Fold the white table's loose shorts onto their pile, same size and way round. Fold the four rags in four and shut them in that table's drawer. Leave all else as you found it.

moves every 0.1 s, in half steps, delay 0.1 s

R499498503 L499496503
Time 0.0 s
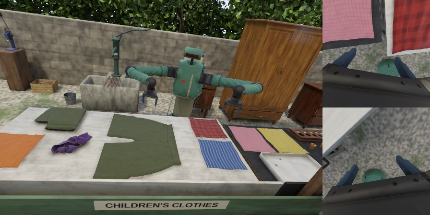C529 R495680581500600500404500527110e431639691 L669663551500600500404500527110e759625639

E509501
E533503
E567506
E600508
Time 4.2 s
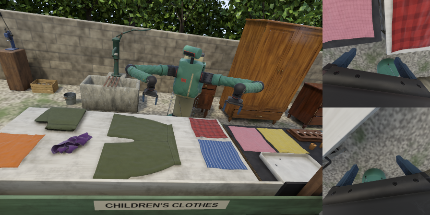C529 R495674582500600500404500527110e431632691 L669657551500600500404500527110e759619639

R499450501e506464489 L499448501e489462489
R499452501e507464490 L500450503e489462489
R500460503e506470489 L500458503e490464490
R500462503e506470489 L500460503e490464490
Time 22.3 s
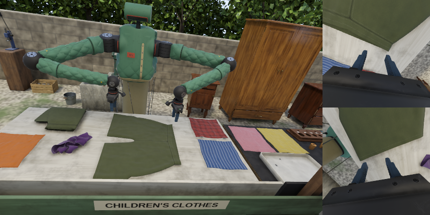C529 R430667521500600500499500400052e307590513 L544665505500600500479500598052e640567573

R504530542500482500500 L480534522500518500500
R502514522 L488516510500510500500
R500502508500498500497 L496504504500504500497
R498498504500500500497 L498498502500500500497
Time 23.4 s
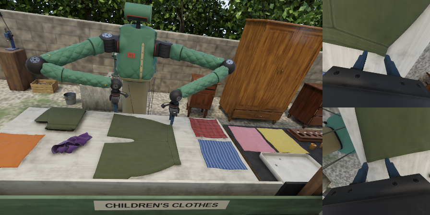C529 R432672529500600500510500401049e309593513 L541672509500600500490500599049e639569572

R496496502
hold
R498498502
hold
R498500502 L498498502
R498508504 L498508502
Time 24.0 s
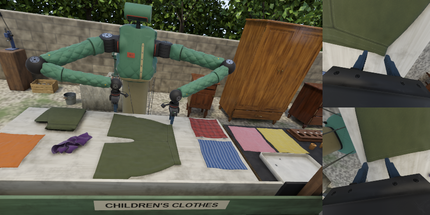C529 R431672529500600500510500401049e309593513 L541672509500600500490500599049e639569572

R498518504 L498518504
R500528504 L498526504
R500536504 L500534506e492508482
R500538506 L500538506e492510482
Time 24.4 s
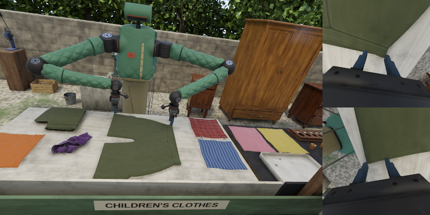C529 R432677529500600500510500401049e310596513 L541677509500600500490500599049e639571570

R498536506 L500534504
R498530506 L498528506
R500520504 L498518504
R500510504 L498508504
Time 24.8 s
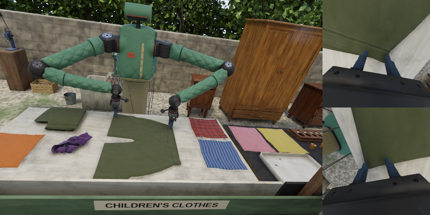C529 R432685530500600500510500400049e311600514 L541684510500600500490500599049e638574569

R498502502
hold
hold
R498502502 L498502500
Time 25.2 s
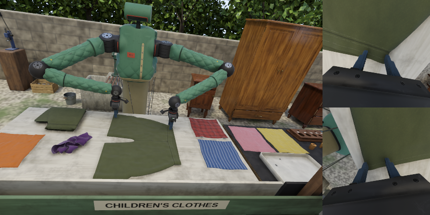C529 R432686530500600500510500400049e311600514 L541685510500600500490500599049e638574569

R498508502 L498508500
R498512502 L498510502
R500510502 L498508502
L498504502
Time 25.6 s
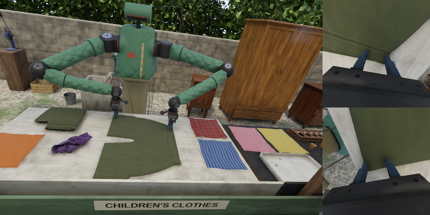C529 R432688530500600500510500401049e311602514 L541688510500600500490500599049e637575568

R498500500
hold
hold
R498502502 L498500500
R498506502 L498504500
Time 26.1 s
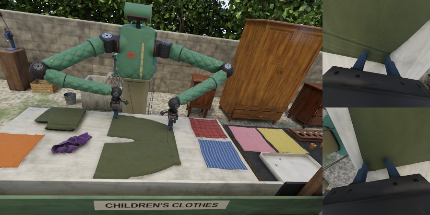C529 R432688530500600500510500400049e311602514 L541688510500600500490500599049e637575568

hold
L500500502
hold
hold
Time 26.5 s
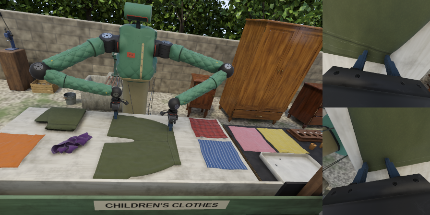C529 R432689530500600500510500400049e311602515 L541689510500600500490500599049e637576568

R498504502 L498502502
R498506502 L498506502
R498506502
hold
hold
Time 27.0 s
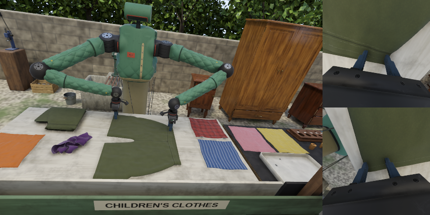C529 R432689530500600500510500400049e311602515 L541689510500600500490500599049e637576568

R498506502502500500492 L500504502500500500493
R498504502502500500490 L500504502500500500490
hold
R498504502500500500495
L498504504500500500497
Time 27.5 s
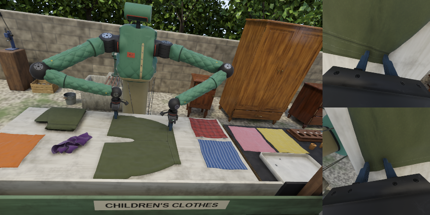C529 R432689530500600500510500400039e311602515 L541689510500600500490500600040e637576568

hold
R498504504
R498504504500500500493 L500504504500500500493
hold
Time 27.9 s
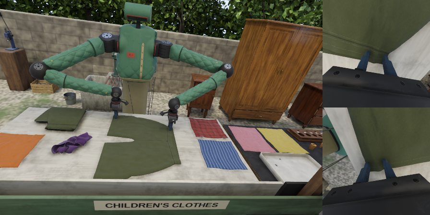C529 R432689530500600500510500400030e311603515 L541689510500600500490500600031e637576568

R498504504502500500494 L500504502500500498493
hold
R498504502500500500494 L500504504500500500494
hold
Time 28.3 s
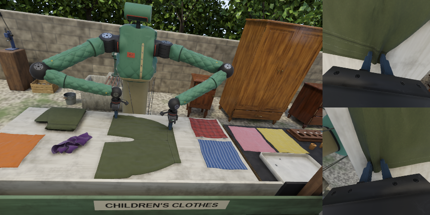C529 R432689530500600500510500400019e311603515 L541689510500600500490500600019e637576568

R496504504502500500493 L500504504500500500493
hold
R498504504500500500493 L500504502502500498494
R498504504500500500493 L500504502502500498493
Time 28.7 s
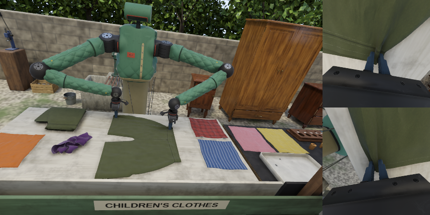C529 R432689530500600500510500401010e311602515 L541689510499600500490500600008e637576568

R496504504502500500495
R496504504502500500495
R498504504500500502495
hold
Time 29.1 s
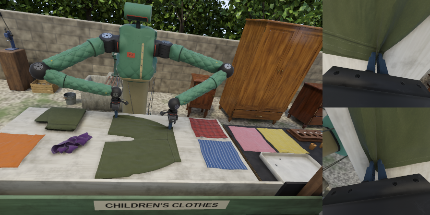C529 R432689530501600500510500401010e311602515 L541689510500600501490499600007e637576568

hold
hold
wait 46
R498488498e500488494 L500496500
R498472492e500476490 L500484498
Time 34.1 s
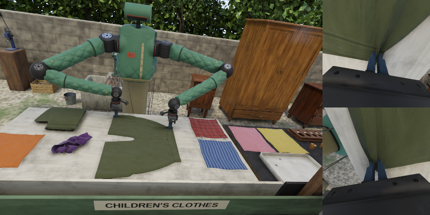C529 R432689530500600500510500401009e311603514 L541689510500600501490499600007e637576568

R500454484 L500474494498498500490
R500442478 L500464490
R500438476 L502462488
R500440474 L500462488
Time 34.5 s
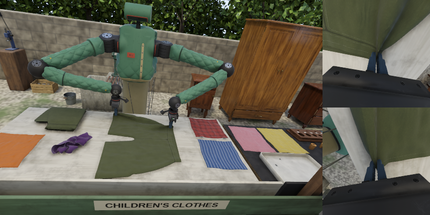C529 R432679525500600500510500401008e310595512 L541683508500600500489500599005e638573569

R502442468 L500466486e494484486
R502444464 L500468482
R502442460 L500468480
R502444460 L502468480
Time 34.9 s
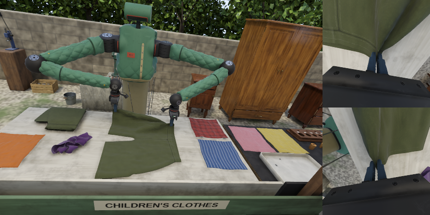C529 R433667518500600500510500401008e310587511 L542676504500600500490500599005e638570568

R502446460e500462490 L502470480
R502448460e500462490 L502472480
R502450456e502470492 L500472478
R502454456e504474492 L500474476
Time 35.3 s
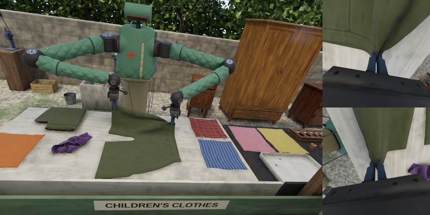C529 R434655509500600500510500401008e310579509 L543670499500600500489500599005e638567567

R504454454502500500500e506474490 L500474476502502500500
R504456452e506476490 L502474476
R504456452502500500500e506476490 L504476474502500500500
R502454450502500500500e510478490 L502474474504500500500
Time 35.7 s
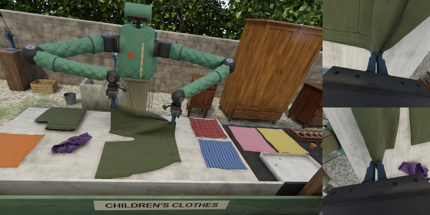C529 R435647500500600501510501401008e310575508 L543666494500600501490499600005e637566566

R502454448504500500500e514478488 L502472474
R504456446504500500500 L502474472504500500500
R504458442 L500476472
R504460442502500500500 L502478470504500500500
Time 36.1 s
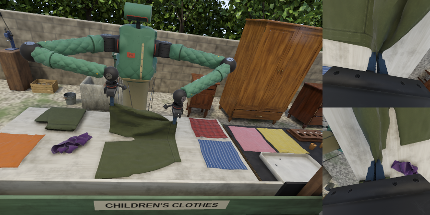C529 R436636486500600504510504401003e313568505 L544660487499600505490495599005e635563562

R504464444504500500500 L502478472
R504470442504500500500 L502480470502498500500
R504476442e526490482 L502486470504500500500e484492464
R504482444502500500500e530490480 L502490472
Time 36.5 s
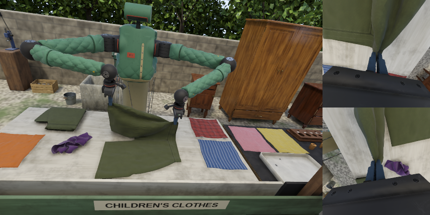C529 R437630474500600507510507401003e315566503 L544657481499600506490494599005e634562559

R502492444504500502500 L502492472504500500500
R502500444504500502500 L502498472504500500500
R504508444504500500500 L502502470504500500500
R504514442506500500500 L502506470506500500500
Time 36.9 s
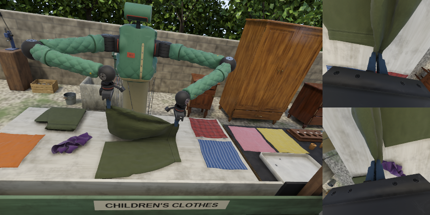C529 R439629460499599510510511401003e322565499 L545657474498599510490490599005e630561553

R504520440506500500500 L502508470506500500500
R504526440504500500500e542514476 L500512470506500500500
R502530442504502500500 L502514470506500500500
R504530444504500500500 L502514472506500500500e470510458
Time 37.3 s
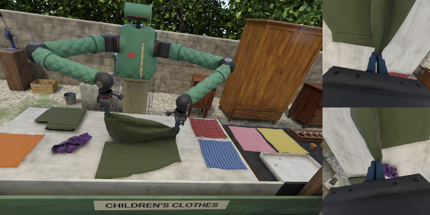C529 R440634448499599515510515402003e327567496 L546659467498599514490485598005e627563549

R504534444504500500500 L502514472504500500500
R504538446504500502500 L502518472504500500500
R502538450504500502500 L502520476506500500500
R504534450504500500500 L502516476
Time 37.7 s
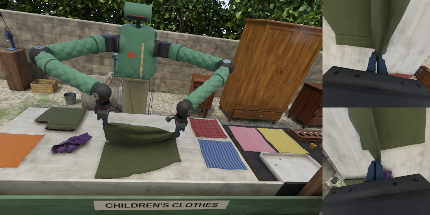C529 R441642436498598519510519402003e335571492 L547663460498598519490481598005e623564543

R502536452504500500500 L502516474504500500500
R502540454 L502518474
R502542456502500500500 L500520476504500500500
R502546458e560528480 L500522476
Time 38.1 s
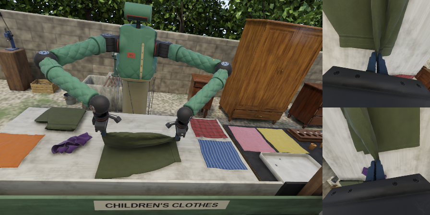C529 R442650424498597522510522403003e343576489 L548668454497597522490478597005e619567539

R502546458502500500500 L502524478502500498500e468518466
R502546460502500500500 L502524482504500500500e466518464
R502548464502500500500 L500522486
R500552468 L500522490502500500500
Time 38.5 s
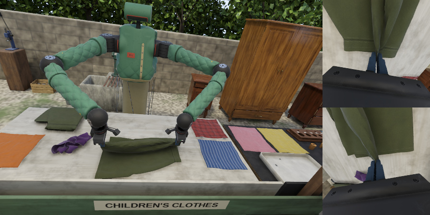C529 R443663414498597525510525404003e354583486 L548675449497597525490475596005e614571533

R502550470500500500500 L500520492
R500552472 L500520494
R500556474e568538492 L500520496
R500554476e570534492 L500518498
